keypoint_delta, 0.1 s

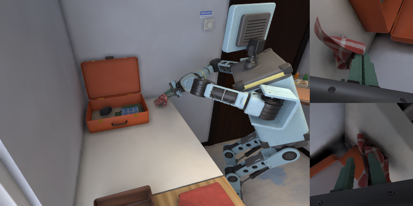R 84 709 1350, -90 44 -1, 40 83 -39, 26. L 63 636 1239, -77 59 26, -42 -76 50, 2. Base. Camera 773, -2 50 86, 100 3 0

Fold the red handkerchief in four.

R500501501500501498500500497 L500500500502504498498497502 B500500500
